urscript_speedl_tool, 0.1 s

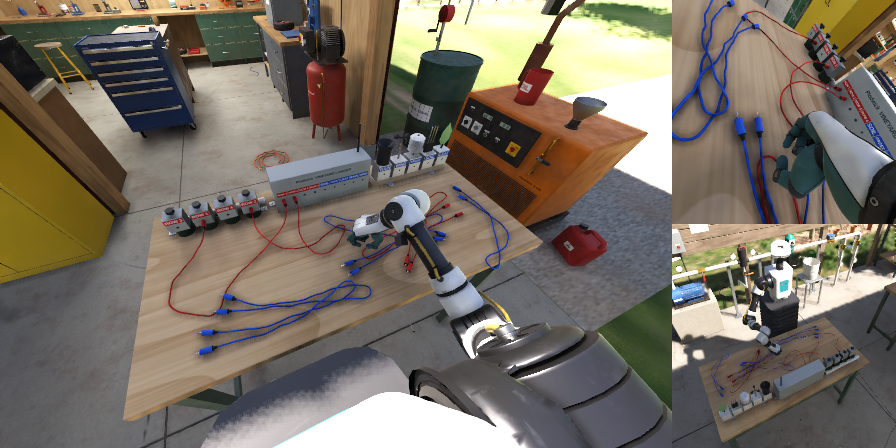R 89 603 430, 0 100 0, -98 0 21, 4, tips 18 33 107, 18 61 108, 6 43 74, -10 40 66, -21 39 60. Base. Head -22 48. Camera 635, 0 75 66, 100 0 0

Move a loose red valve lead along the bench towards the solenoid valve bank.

speedl(in_tool([-0.011, -0.003, 0.098, -0.01, 0.03, 0.30]), a=5)
rq_move(244)
set_thumb([0.000, 0.000, 0.000])
set_index([0.000, 0.000, 0.000])
set_middle([0.000, 0.000, 0.000])
set_ring([0.000, 0.000, 0.000])
set_little([0.000, 0.000, 0.000])
set_base([0.000, 0.000, 0.00])
set_head([0.00, 0.00])
